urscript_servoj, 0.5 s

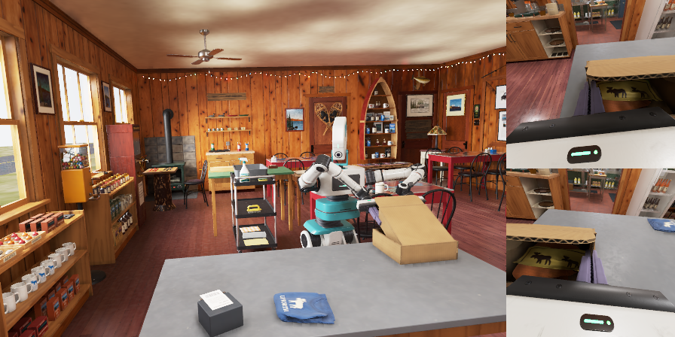R joints 124 6 -126 115 -131 80 133, 566 -62 141, 89 -15 -43, -20 -98 -6, 2. L joints 108 54 -116 122 -155 53 93, 611 191 144, 89 -14 -43, -13 -99 6, 3. Torso joints 252. Base. Camera 1983 -1166 672, -95 28 -13, 29 96 -4
servoj([2.1577, 0.1055, -2.2068, 2.0058, -2.2856, 1.4007, 2.3295]) # right
rq_move(250) # right
servoj([1.8898, 0.9473, -2.0198, 2.1247, -2.7091, 0.9223, 1.6270]) # left
rq_move(250) # left
set_torso([0.252])
set_base([0.000, 0.000, 0.0000])

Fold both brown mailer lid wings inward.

servoj([2.1580, 0.1060, -2.2060, 2.0052, -2.2844, 1.4002, 2.3279]) # right
rq_move(186) # right
servoj([1.8914, 0.9449, -2.0210, 2.1209, -2.6969, 0.9201, 1.6229]) # left
rq_move(248) # left
